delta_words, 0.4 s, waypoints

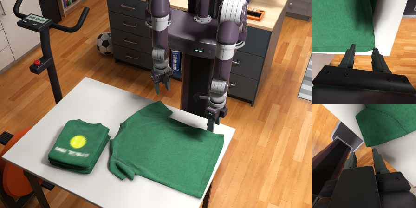R 15 1084 1235, 4 100 6, -90 6 -43, 44. L 233 1087 999, 0 100 -3, 59 2 81, 44. Base. Camera 1984, -1 69 72, 100 1 0

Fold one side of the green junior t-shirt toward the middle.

R right 4 up 1 near 22 tipnear 3 ccw 8 tipleft 3 L right 32 up 3 away 19 tipaway 2 ccw 8 B500500500
